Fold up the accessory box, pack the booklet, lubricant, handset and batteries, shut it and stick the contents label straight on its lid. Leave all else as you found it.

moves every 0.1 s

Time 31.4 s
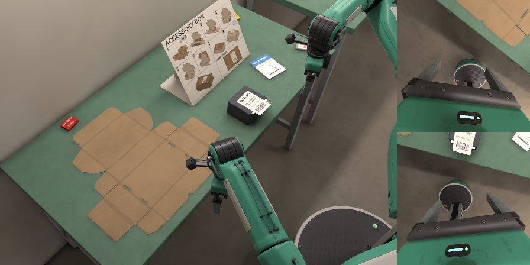C553 R592723471500600499529500596110e653683539 L518745375500600499528500596110e559700293

R501499500 L501499500
R501496499 L501496499
R501490499e498491499 L501489499e499491502
R501482499e498483500 L501481499e499483502
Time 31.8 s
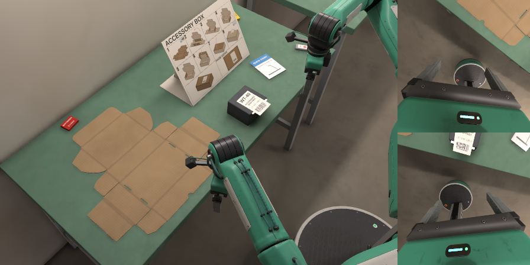C553 R592722471501600499529500596110e653681539 L517743375500600499528501596110e559699293

R502476499e498478500 L502476500e499478502
R502476500e499478500 L502477500e499479502
R501480500e499479500 L501480500e499480502
R501488500e498486500 L500487500e499487502
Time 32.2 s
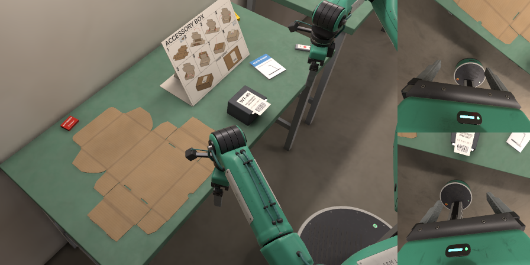C553 R592712471500600499529501596110e653672539 L518733375500600499528500596110e559689293

hold
L501499499
hold
R501498499
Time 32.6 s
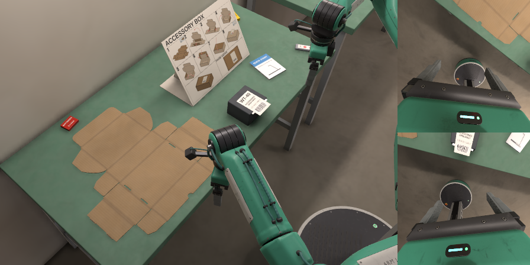C553 R592711471501600499529500596110e653670539 L517732375500600499528500596110e558688293

hold
B501501499
B504505497
B510510494
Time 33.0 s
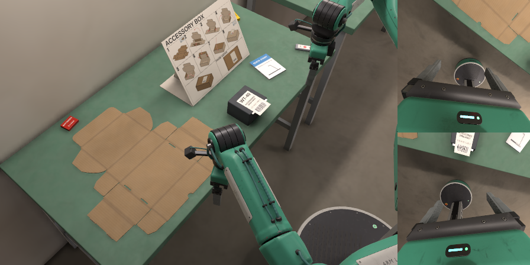C553 R592711471500600499529501596110e653670539 L517732376500600499529501596110e557688293

B516516491
B521522487
B526528484
B530532481
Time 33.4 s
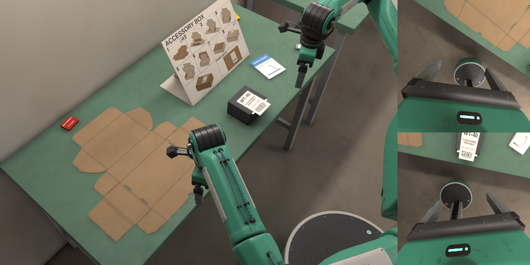C553 R582711467500600499533501594110e647670534 L503732376500600499533501594110e543688292

B535537479
B539540476
B542544474
B544546473
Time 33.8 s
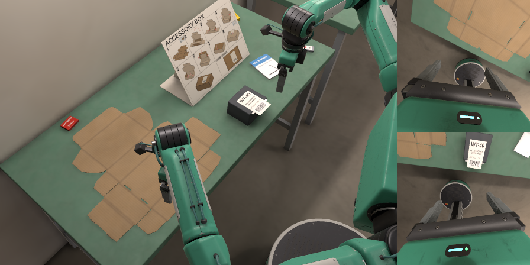C553 R569711463500600499539501592110e637670525 L484732377500600499539501592110e516688290

B547549471
B549550470
B550551469
B550552469
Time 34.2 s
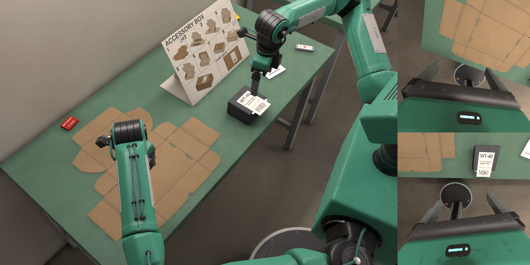C553 R548711458500600499548500588110e623670514 L455732381500600499548500588110e482688292

B549551470
B548550471
B547548472
B545546472
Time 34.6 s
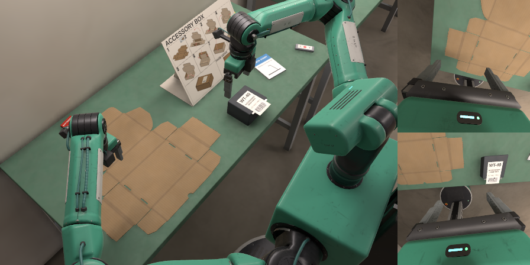C553 R528711456500600499556500583110e609670504 L429732387500600499555500583110e447688296

B541542475
B538539477
B533535479
B529531482
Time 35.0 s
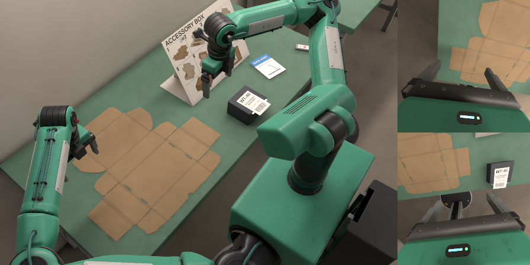C553 R514711455500600499561500579110e597670498 L410733393500600499561500579110e421688301

B524526485
B519520488
B513514492
B508508495
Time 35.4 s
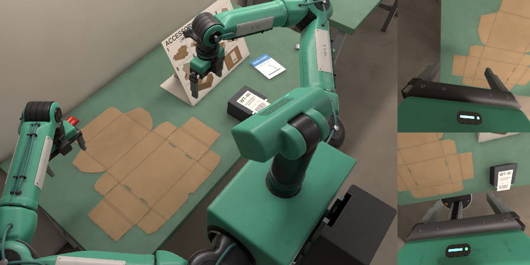C553 R506711455500600499564500577110e590670495 L400733396500600499563500577110e407688305

hold
hold
hold
hold
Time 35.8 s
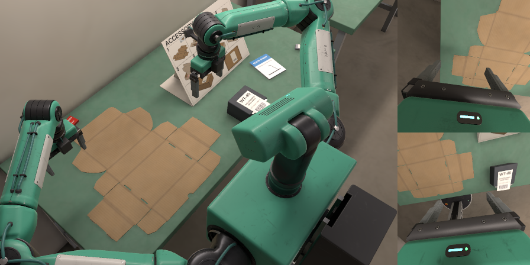C553 R507711455500600499564501577110e590670495 L401732397500600499564501577110e406688305

hold
hold
hold
hold
R499519486500517500496 L513513489500500500496
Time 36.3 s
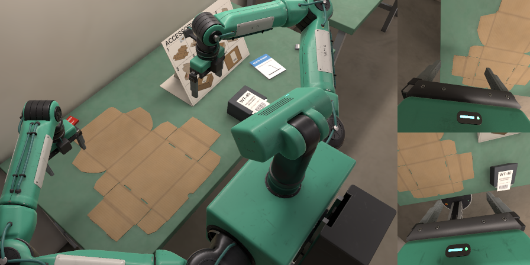C553 R507711455500600499564500577110e589670495 L401732397500600499564500577110e406688305

R495539472500535500492 L525528479500500500493
R494548465501542500500e476500500 L529536473
R494546466501542501496e474498499 L528534473501500500497
R495547467500542501500e470501499 L530534474
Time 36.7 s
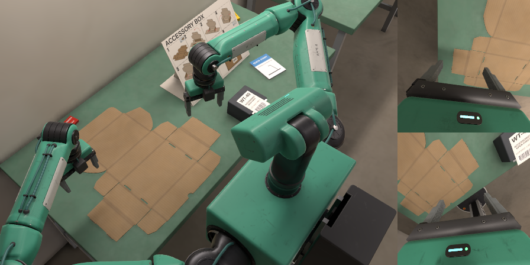C553 R504730443500600500595500530098e580670495 L412746387500600500564500577100e406694295

R495546467499541501496e465502497 L530533476500500500496
R495547467500542501500 L530534476
R495547468500542501496 L528531477
R495545468500541501500 L517519485
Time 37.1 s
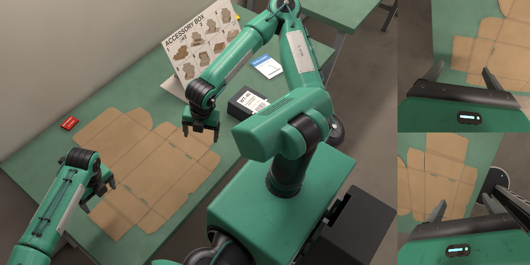C553 R502748430500600500597500477090e563672493 L423759378500600500564500577096e406700286

R495541470500537501500e456511491 L507506494
R497526482499524501500
R500510493499510501500
R502501499500503500500
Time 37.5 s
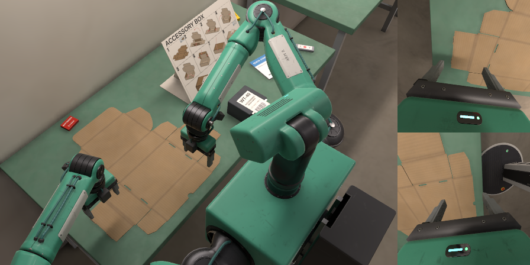C553 R500763420500600500577500437090e551675491 L425763375500600500564500577096e407701285

hold
hold
hold
hold
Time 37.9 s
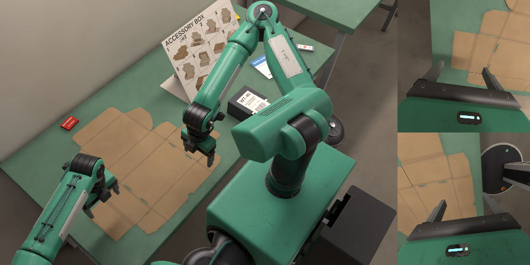C553 R500763420500600500577500436090e551675490 L426762375500600500564500577096e407701285

hold
R502498500 L502499500
hold
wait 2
R503521501500500501500 L500520499501500499500
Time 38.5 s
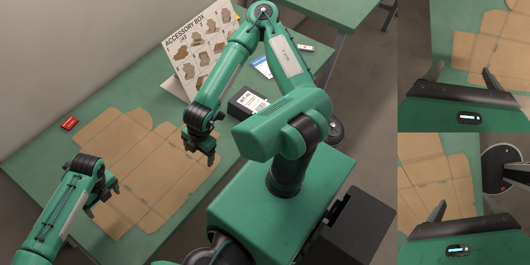C553 R500762420500600500577500436090e551675490 L426762375500600500564500577096e407701285

R505543503501500502500 L498542499502500499497
R505552504502500502500e489531504 L497551499502500499500e501519500
R505549504502500502500e489529502 L497548499502501499500e500516501
R504533502e493522501 L499533499
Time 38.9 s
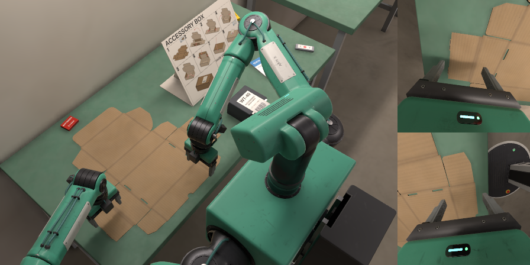C553 R502782422498600502577503436090e546687492 L424782375502600502564497577093e407709285

R503518500500500501500e497513501 L501519499
R502512499 L502511500
R501510500 L502510500
R498506502 L502506502
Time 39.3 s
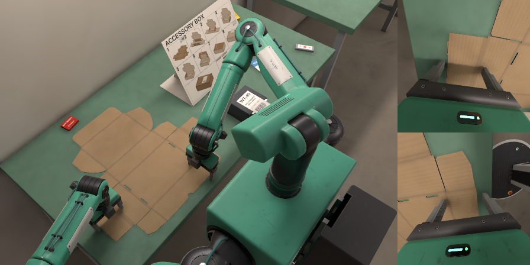C553 R502789422497600502577504436090e545692492 L425789375502600503564497577093e407712285

R497502503 L504501504
R497499503 L505499504
R497499503 L505499504
R498503502 L503502502
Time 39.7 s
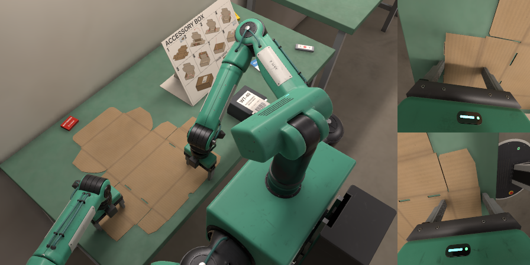C553 R501790423497600502577503436090e545692492 L426790376502600503564497577093e407713287

R500506501 L502506501
R501509500 L501508500
R501512500501500501490 L501511500500500499491
R501513500501500501500 L501512500
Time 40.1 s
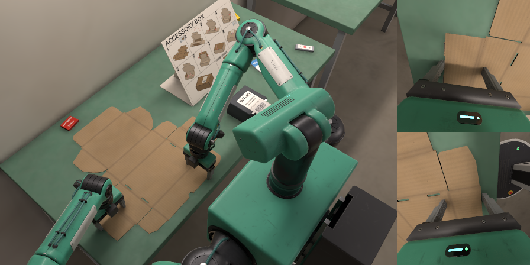C553 R500790423498600501577502436089e545693492 L426790377501600502564497577093e406713288

R500513501
hold
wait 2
R499513502501500501506
L502512501501500499505
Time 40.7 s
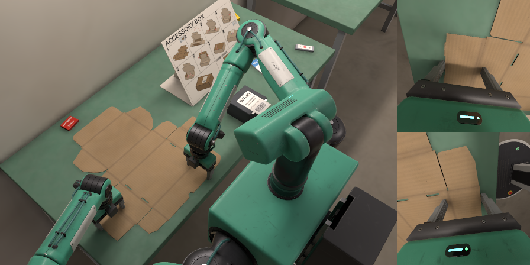C553 R500790423498600502577502436084e545693492 L426790377501600502564498577089e406713288

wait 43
R499512502500500500500 L502512501500500500500
L502511501
R499511502499500499500 L502510501499500501500
R500511502499500498500 L502509501497500502500
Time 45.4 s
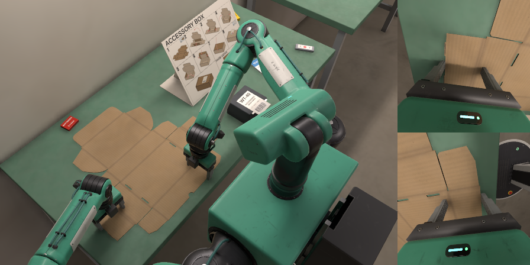C553 R500790423498600501577502436083e545693492 L426790377501600502564498577089e406713288

L503507502492500506500
L503503502487500510500
L503501502484499512500
L504501503484499513490
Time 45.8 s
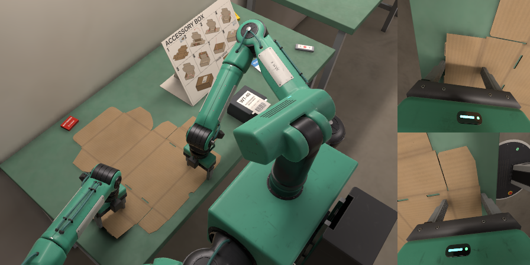C553 R500790423498600502577502436083e545693492 L426788377487598486563519575088e405711298

L505501503484499512500e499495545
L505501503485500512500e501495544
L506501504485500512494e503498544
R500510502498500497500 L506501504485500511500e505499543
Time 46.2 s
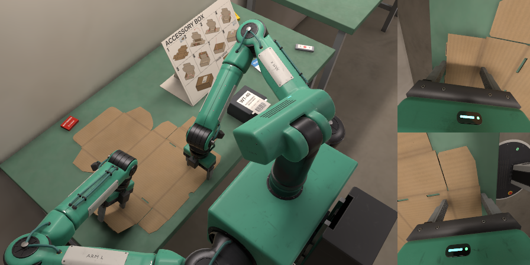C553 R500790423499600502577502436083e545693492 L426784378470589465557546568084e405708315

R500508502494500493500 L507501505486500511500e507492545
R500505502490500488500e501502501 L508501505486500511500e509486549
R499503502488500486500e501505501 L508502505486500510500e514485548
R499503502489500487500 L508502505488499509500e514487543
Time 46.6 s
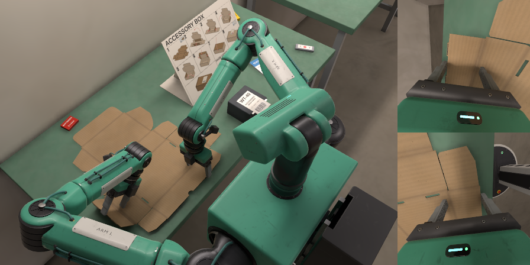C553 R500788423512599490576484437082e546692492 L428782379456573448546568557079e410701335

R499505502492500491500 L506504503492500505500e511489530
R500507502496501495500 L505505502e507493516
L504506501500500499500
R500508501498500497500
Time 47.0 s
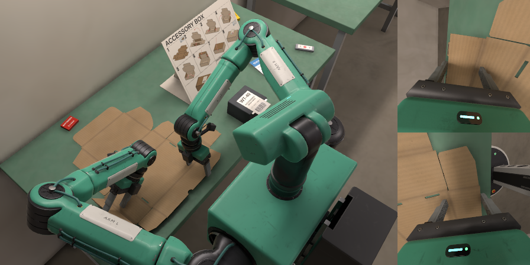C553 R500788423516598487576479438082e547693493 L428781380453568444543573553078e413697343

hold
hold
L503502499500500498512e500497500
R500508502497501496504 L501497498500500499522e500490499
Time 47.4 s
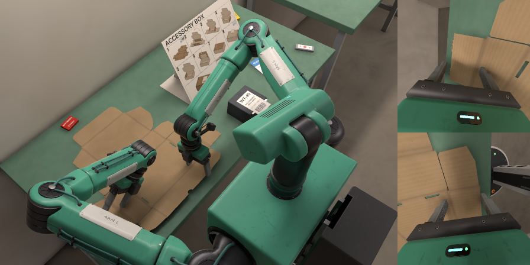C553 R500788423517598486575478438082e547693493 L427780379452568444542574553090e413696343

R499506502494501492500 L500493497e500489498
R499503503490501488500 L501491500501501499500
R498502503489501486500 L498479502501500498500e500480493
R498502503489501485500 L492468506503500497496e503467493
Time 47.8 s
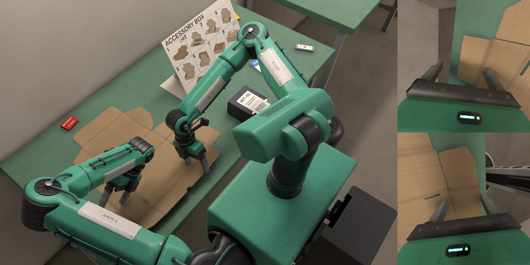C553 R499786424529593476572462441081e547696493 L427775379453569445543573553100e413689341

R498501504489501485500 L483477521508500493500e501474490
R498501504489501486500 L476494537513500489495e497494489
R497502504489501486500 L471504545516500486500e494508488
R497502504490500487500 L470505547517500486497e494514491
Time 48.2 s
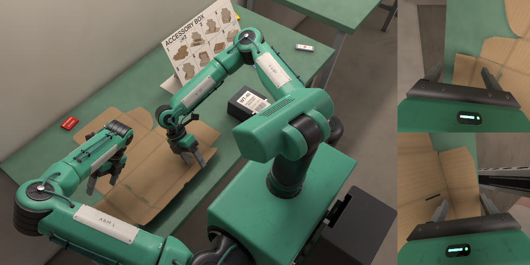C553 R498783425548578460561437451077e544701492 L416770395466585460554552566088e412684337

R499504502494500492500 L471505548517500486500e496515497
R500506501 L472505548517501486496
R501507501500500499490 L472504548517501487500
L471505547516500487496
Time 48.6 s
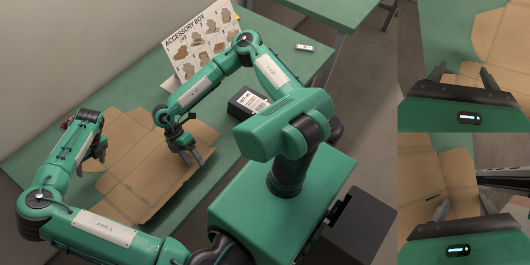C553 R497782425551574457558433453075e543703492 L405772413483596480561527574084e411691336

R501507501501501499505 L472505547516500487500
R501503499500500500511 L475504543515501488500e504523516
R501503499500500500500 L485501526510501493500e504513512
R499505501 L494501511505500497500
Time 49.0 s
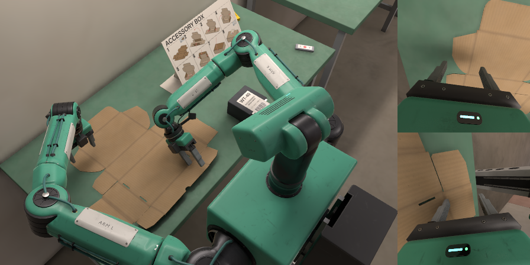C553 R498783425552574457557433453072e542703491 L395773430499600498564502577080e412699342

L499502503
hold
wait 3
L500501500
hold
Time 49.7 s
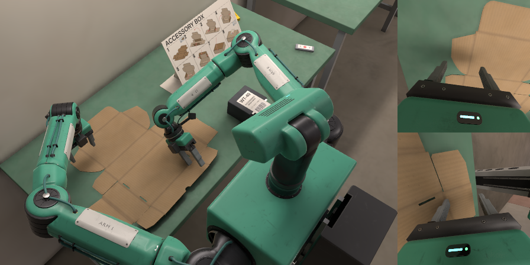C553 R498783425552574457557432453072e542704491 L395773431500600500564500577080e412700342

L500501500
hold
hold
hold
L496511500501500499500
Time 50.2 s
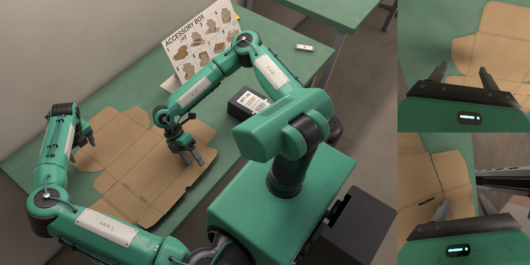C553 R498783425552574457557432453072e542704491 L395774431500600500564500577080e412700342

L493523500502500499500
L491529500502500499500
R499505500501500502508 L492527501502500499500
R497501495504500505500 L496522501501500499500
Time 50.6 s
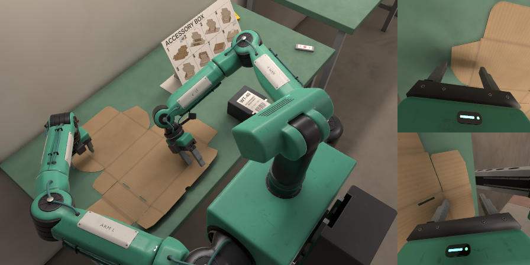C553 R498783425551575458558434452076e543704492 L391786431502600503564497577080e412707342

R494497489508500510510 L499515500e503507505
R492494484509500512500 L499512499
R494492483509500512500 L500510498
R500495487513500516500 L503506500
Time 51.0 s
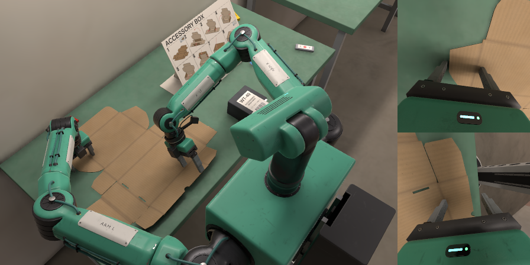C553 R495780419537588469567452444085e541697491 L390790432502600503564497577080e413710343

R506500491516500520500 L505502502
R508504494517500522500 L506502504
R507505495517500521500e495476493 L507503505
R505508496514499518500e490483491 L506506504
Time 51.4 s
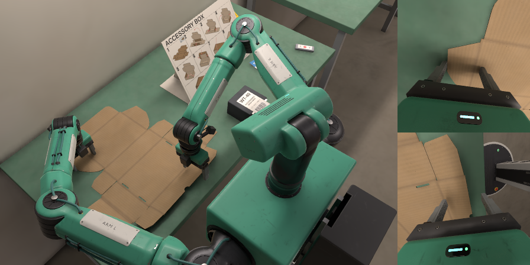C553 R498782417512599491576485437085e540686489 L391790432501600502564497577081e414710345

R502511498512499515500 L504509502
R501512500511500513500 L504513502
R499511502509500512500 L504516502501500499490
R493507506505500507500 L504517502
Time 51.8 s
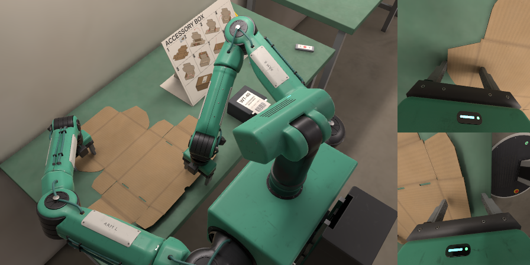C553 R498787416490599508577513437085e535685486 L391790432501600503564497577079e414711345

R488501510 L505517502500500499500
R489494510 L505517502
R492488508500500500500e505488500 L505516502499500500500
R494485506e505486499 L505515502498500501500
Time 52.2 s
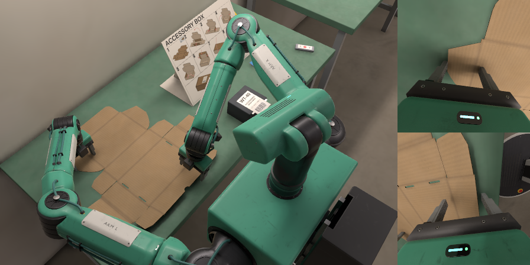C553 R494784420489599509576514437085e536683486 L391790432501600502564498577078e414711346

R493485506499500499482 L505514503496500502500
R490485509497500497500 L506512503491500507500
R486484513496500495479 L506509503486500511500
R483491517494500493500 L507508503483500513500e520495536
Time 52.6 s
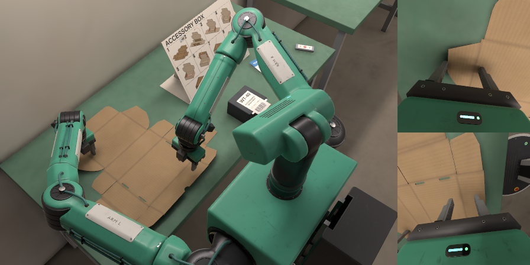C553 R490778423493600506577509437051e540679487 L391789432494600493563509577078e416709351

R480498518494500493493 L507507504483500513489
R480506518 L507508504484500512500
R482511516499500499500 L508508504486500511500
R484514514 L508509504488500510500
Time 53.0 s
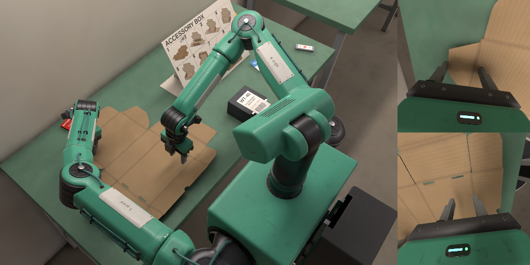C553 R480780431500600500577500436044e540682488 L391786433475592470559539571075e424706363

R490512509500500500496 L508509504490500509500
R509500493e500495499 L508510504489500509500
R528487478500500500507 L508510504489500509500
R536483472 L508508504489500508500
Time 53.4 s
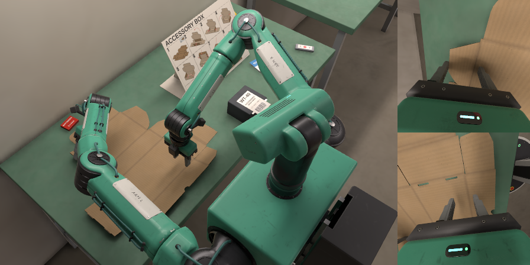C553 R486779426500600500577500436047e540681487 L392784435463582456552558563072e432708373

R530484476500500500519 L507505502493500505495
R511479491 L503497498507500494500e486487485
R491473507500500500511 L498489492522500481490
R478480516 L492485487531500475500
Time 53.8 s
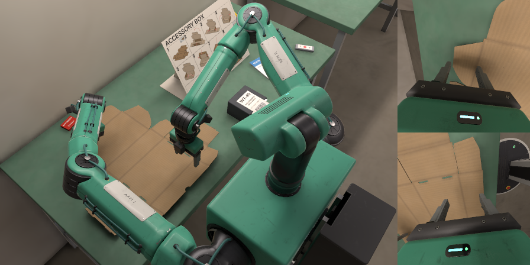C553 R490771424500600500577500436076e544675487 L392782434471589464557546568062e427703367

R473493519500500500510e500499500 L491489486534500473491
R474505519 L492495488534499472500
R478514517 L492499489534499472494e473527435
R487528511 L492505490534500472500e483538440
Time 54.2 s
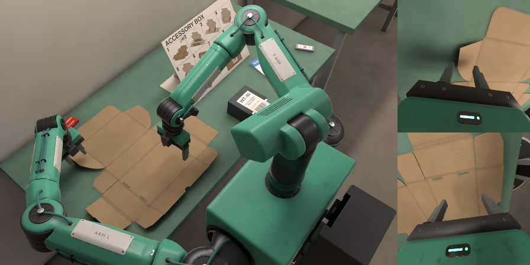C553 R479772432500600500577500436086e543677487 L389780429510599512563485576047e410707335

R495539505 L492509491533500473494e493547451
R500542501 L493511492531500475500e500550466
R500537500501500500503 L497508495526500479496e505544480
R501526500 L504505502518499486500e505531495
